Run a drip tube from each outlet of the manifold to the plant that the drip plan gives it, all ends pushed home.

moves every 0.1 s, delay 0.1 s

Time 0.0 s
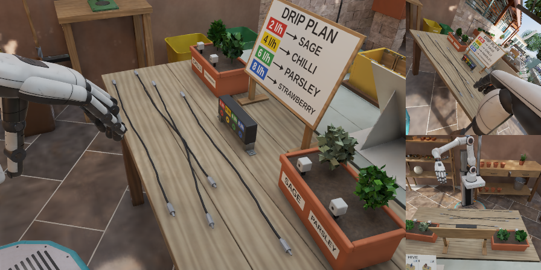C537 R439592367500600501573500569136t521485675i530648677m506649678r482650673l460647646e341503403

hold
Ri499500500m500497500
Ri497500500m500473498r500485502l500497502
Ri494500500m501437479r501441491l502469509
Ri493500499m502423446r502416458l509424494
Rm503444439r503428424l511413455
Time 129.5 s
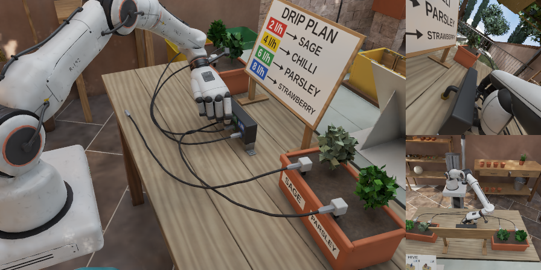C537 R516662482515597481528478407007t519546653i526586656m509564589r485561579l469559573e449558444

R498499499t504501501m500497510r500498505l501497505
R496499498498498499500t504500501i499501500m499498512r500497509l501498508
R493499496495497498500m499500509r500500506l501499506
R490500495493496498500t502500500m500501506r500501505l501500505
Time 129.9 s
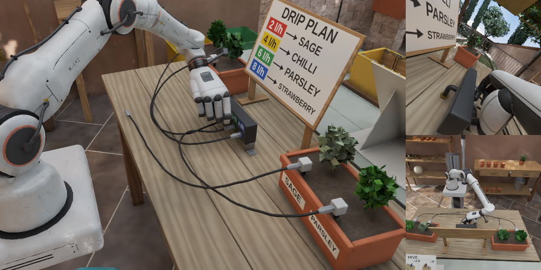C537 R515662482516597479530475408006t523547654i525587657m509561600r486558587l469556579e448558444

R489501495493496497500m500500503r500500503
R490501495493496497500m500500502r500500503l501500503
R492501495494497497500m500500502r500499502
Rr500499502
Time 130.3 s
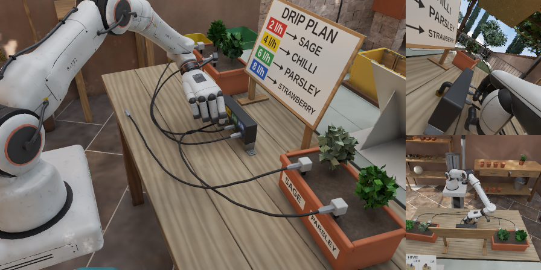C537 R511662480522593470534464413006t524547654i525587657m509561604r486559592l470555584e444559447

hold
R500498499r500499501
Rt500502500i500497500r500499501
Rt500505500i501495500
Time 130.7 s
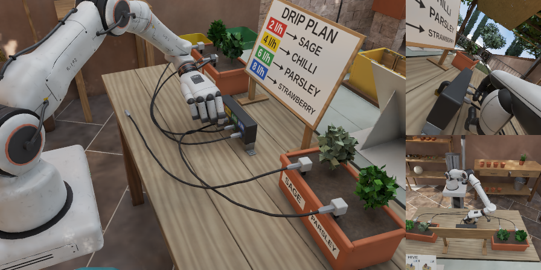C537 R510662479522593469534463414006t524547654i525587657m509561605r486557594l470555585e444559447

hold
Ri501495500
Rt500502500i500495500
Rt500502500i500495500
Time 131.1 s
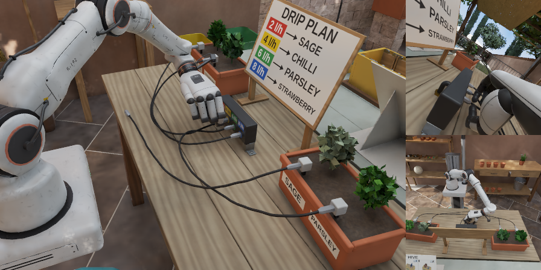C537 R510662480522593469534463413000t524551654i526582657m509562605r486557594l470556585e444559447

Rt500503500i500495500
Rt500504500i501495500
Rt500504500i501495499
Rt500505500i501494499
Rt501504498i501495497r500500499l500500499
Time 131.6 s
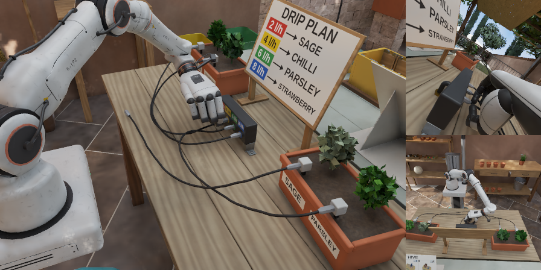C537 R510662480522593469534463413000t524553655i526577658m509562605r486557594l470556585e444559447

Rt502513493i503486492m500500496r500501496l500500497
Rt503522488i504479486m500499495r500500496l501500496
Rt503524487i504477485r500500496l501501496
Rt502520489i502481488m500500495r500500496l501501496
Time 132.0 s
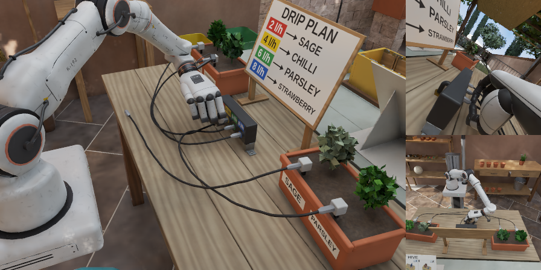C537 R510662479522593469534463413000t525556654i528574657m509561601r486557590l470556582e444559447

R501499500t503522487i504479486m500500495r500500496l501501496
R503499500t503518490i504482489r500501496
R504499501t502514493i503486492m500500496r500501496l500501497
R505499502t502512494i503488493m500500496r500501496l500501497
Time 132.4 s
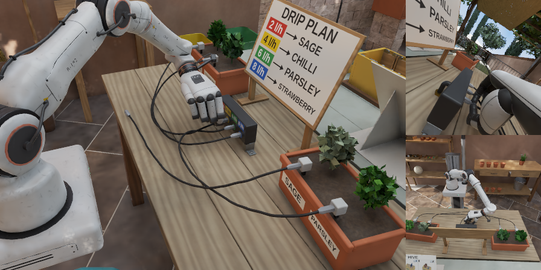C537 R511662480522593469534463413000t524556654i527574656m509561596r486557586l470557578e444560447

R506498503t502514492i503486491m500500496r500501496l500501497
R508498503t502517491i502483490m500501496r499501496l500501497
R509498503500499500500t502519489i500481488r499501497
R508499501t504521488i503479487m500502498r499502498l500501498
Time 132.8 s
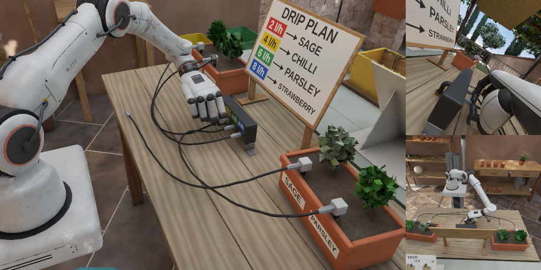C537 R511662480522593469533463413000t524557654i528575657m509562591r486559581l469558573e444561447

Rt504522487i504478486m500502498
R507498502r500502499
hold
hold
R502499500
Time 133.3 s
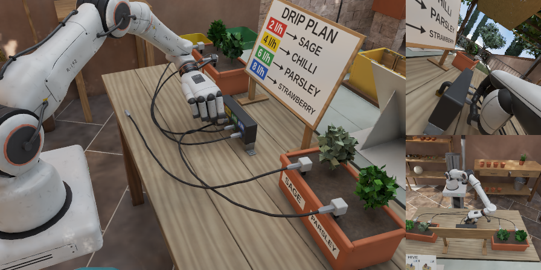C537 R511662480522592469534463413000t523557654i527574656m509564589r486561579l469559572e444561447

R498499499
R499499499
R500499499
hold
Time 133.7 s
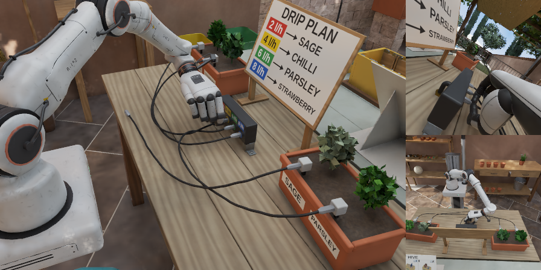C537 R511662480523592469534463413000t524557654i527574656m509564589r486561579l469559572e444560447

hold
Rt504518489i504482488m500500502r500500501l500500501
R500499499t502506495i501495495m500499507r500498506l501499502
Rt501491499i499510499m499498512r500497511l501497507
Rt501486501i498516500m499498513r500498508l501497511
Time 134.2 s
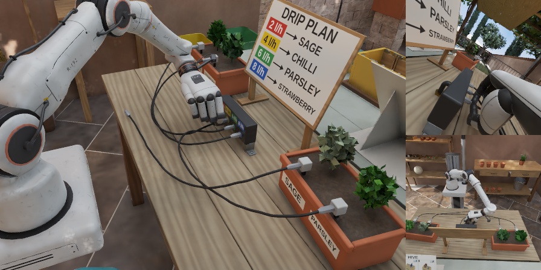C537 R511663480522593469534463414000t524555653i526577656m509562595r486559585l469558575e444560447

Rt501485502i498516501l501498509
Rt500491501i498509501m500499505r500500503
Rt500498500i500502500m500500503l501500502
Ri500499500r500500503
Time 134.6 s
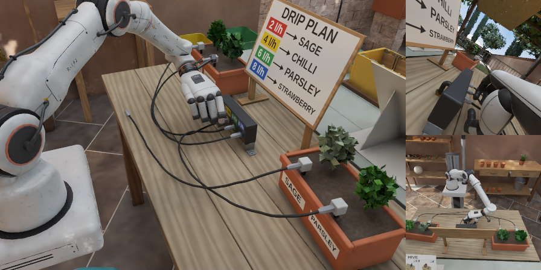C537 R511662480522592469534463414014t524541654i524592656m509561605r486558591l470556584e444560447

R498494500m500501501r500500503
R494485503
R488475503500499500500r500499502
R480468501501497500500
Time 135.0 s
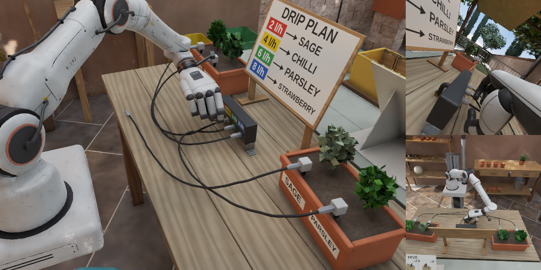C537 R509658481522593469534463414013t524542654i525591657m509561606r486558593l470556584e443558447

R473465500502492500500
R466464499502487501500
R463472500503483501500
R466484504504479502500
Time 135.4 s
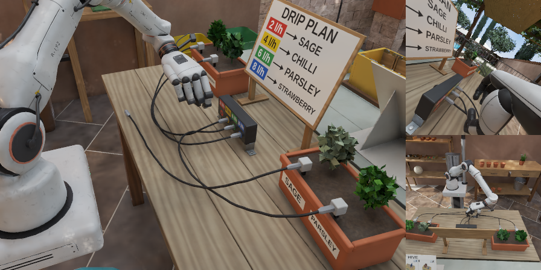C537 R495643482527594478550467420012t524543654i525591657m509562606r486557594l470556584e431536438

R469493506504476503500
R471497507504476503500
R472498507504476503500
R472498507504476504500
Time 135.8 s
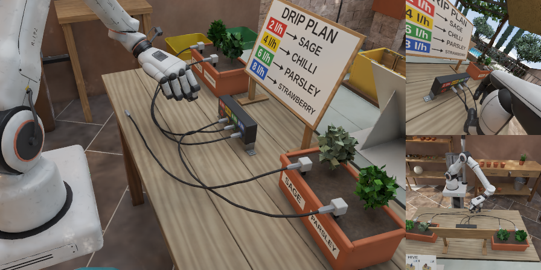C537 R483642486528596494577474442012t524543654i525591657m509562606r486557594l470556584e420523428

R473498507504476505500
R474498508504476505500
R474498508503476505500
R475498508503476506500
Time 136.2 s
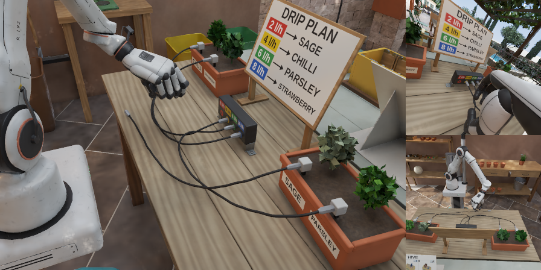C537 R471642491521597508595481474012t524543654i525591657m509562606r486557594l470556584e415514416

R475498508503476506500
R475498508502476506500
R475498508501476506500
R476498509501476506500
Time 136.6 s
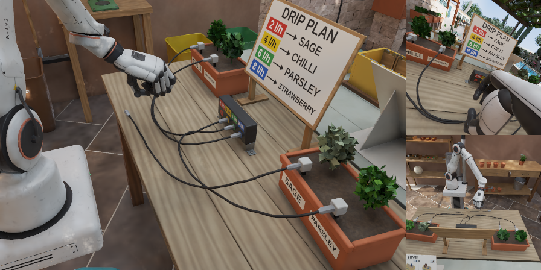C537 R459642496509598516599490509012t524543654i525591657m509562606r486557594l470556584e413509406

R475502510501476506500
R473509511500477506500
R473518511500480505500
R476529510500486504500
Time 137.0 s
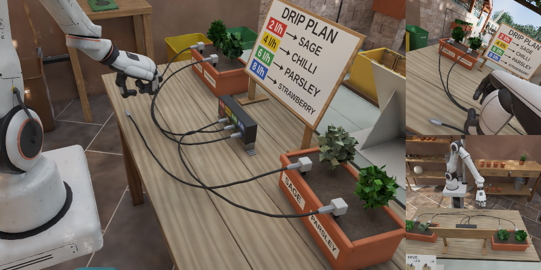C537 R448645500497599516592497539012t524543654i525591657m509562606r486557594l470556584e413508402

R479535509500492503500
R483535508
R487532506501499501500
R491527504
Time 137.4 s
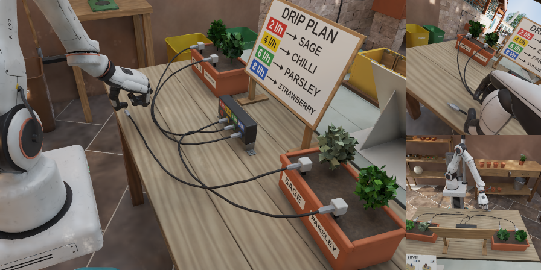C537 R438661504492599515587500549012t524543654i525591657m509562606r486557594l470556584e413514416

R495517502501500500500
R498507501
hold
hold
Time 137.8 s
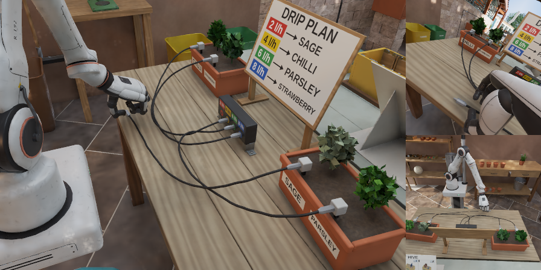C537 R437666505492598515587500549012t524543654i525591657m509562606r486557594l470556584e412516420

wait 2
R501499500
hold
R501500499
hold
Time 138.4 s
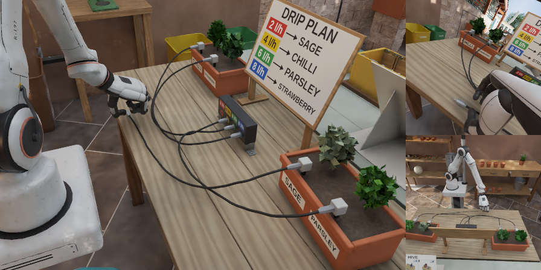C537 R437666505492598516587500549012t524543654i525591657m509562606r486557594l470556584e412516420

hold
hold
R495504507500501500500
R491509514
R492514513
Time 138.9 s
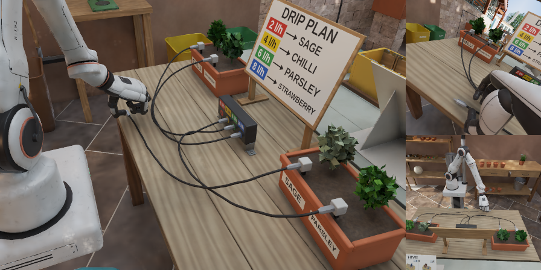C537 R436668507492598516588500548012t524543654i525591657m509562606r486557594l470556584e411519423

R496515507
R498509502
hold
R500499499
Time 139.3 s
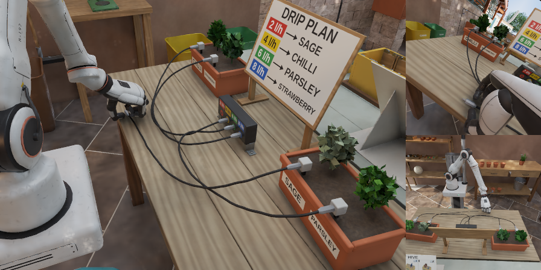C537 R434673510492598515588500548012t524543654i525591657m509562606r486557594l470556584e411522427

R500499499500501500500t500502500i500497500
Rt500504500i501495500
Rt500504500
Rt500503500i501495500
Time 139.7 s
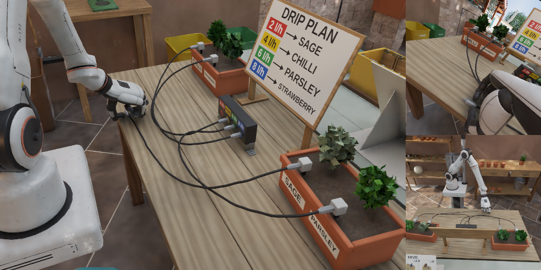C537 R434673510492598515588500547010t525544655i525589657m509562606r486557594l470556584e411522427

Rt500502500i500495500
Rt500502500i500495500
Rt500503500i500495500
Rt500504500i501495500
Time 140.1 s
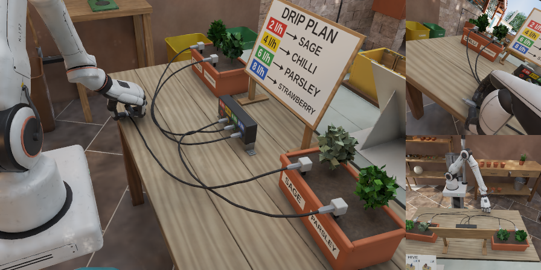C537 R434673510492598515588500547004t525547655i526583657m509562606r486557594l470556584e411522427

Rt500504500i500498500
Rt500501499i500497498m500500499r500500499
Rt501505497i501493496m500500496r500500496l500500497
Rt501509495i502489494m500499495l501500496
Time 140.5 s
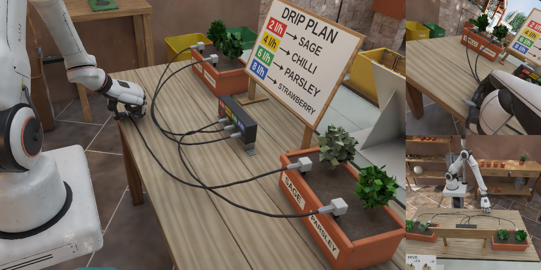C537 R434673510492598515588500547001t524549655i526581657m509562605r486557594l470556584e411522427

Rt501510495m500500495r500500496
Rt501512495i502490495m500500495r500500496l501501496
Ri502490495m500500495r500500496
Rm500500496r500500496l501501497
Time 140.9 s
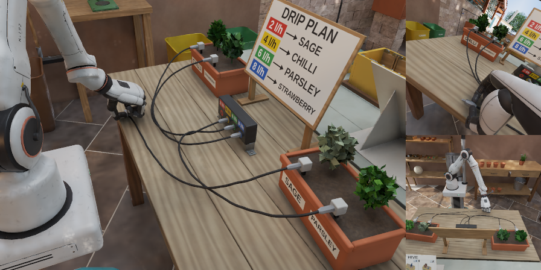C537 R434673510492598515588500547000t524550654i526579656m509562599r486557589l470556580e411522427

Rm500500496r500501496l500501497
R500498499m500500496r499501496l500501497
R501489499m500500496r499501496l500501497
R503479498500502500500m500501496r499501497l500501497
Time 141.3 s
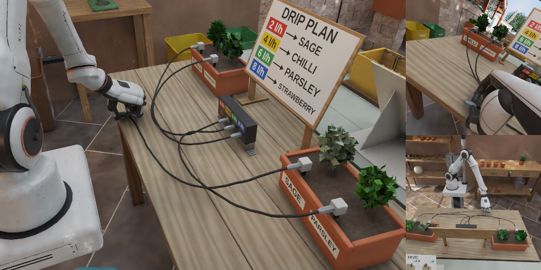C537 R434672510492598515588500547000t524550654i526579656m509562593r486557584l470558575e411521426

R512472495501508499500
R520471492501515498500t502511495m500502498r500502498l500501498
R527475490500521497500
R531481488500525497500
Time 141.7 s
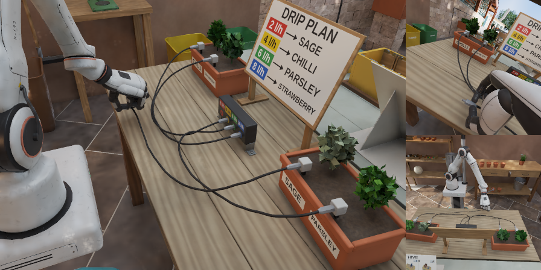C537 R439662509495598518593498536000t524550654i526579656m509563590r486558581l469559573e411517420

R532490487500526497500r499502499
R532495487500525497500
R532499488499525496500
R533500488499526496500
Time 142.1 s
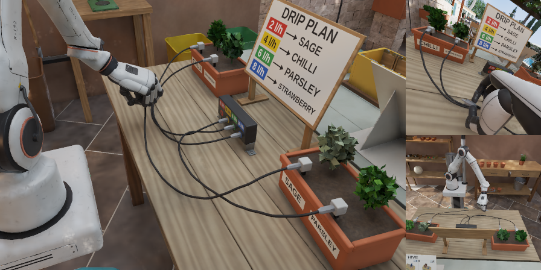C537 R455656503507598518600494495000t524550654i526579656m509564589r485560580l469559572e413518422

R533501489499526496500
R533500489498526497500
R533500489498526497500
R534501488498526496500
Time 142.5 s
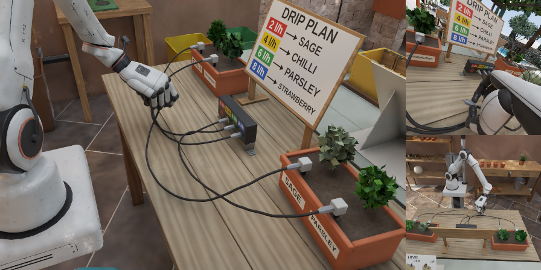C537 R469656498517598511590489458000t524550654i526579656m509564589r485561580l469559572e418524430

R533501488498526496500
R534501489498526497500
R534500490497525498500
R534501489497525498500
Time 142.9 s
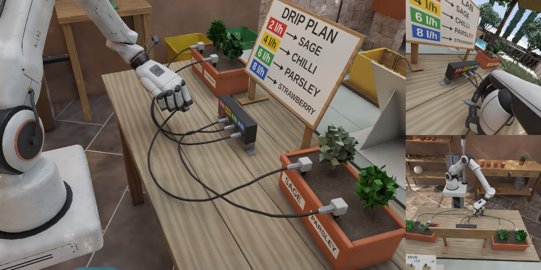C537 R484656493523597500567484427000t524550654i526579656m509564589r485561580l469559572e426534438

R534504490497524498500
R533508492498521498500
R526513497498513498500
R517516500499506499500
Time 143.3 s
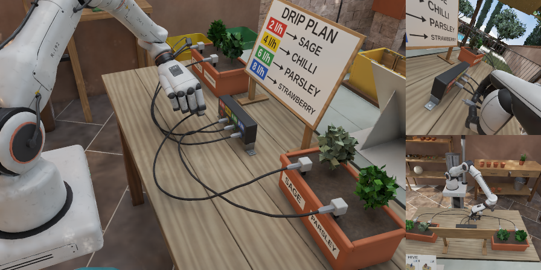C537 R498659489523597489539480410000t524550654i526579656m509564589r485561580l469559572e436547444

R508512501
hold
hold
R500498499
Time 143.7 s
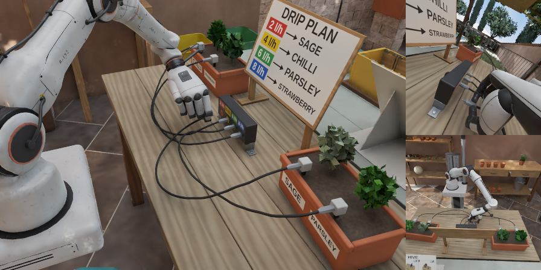C537 R501663489523596487536479409000t524550654i526579656m509564589r485561580l469559572e438551446

hold
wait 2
R499499498
hold
hold
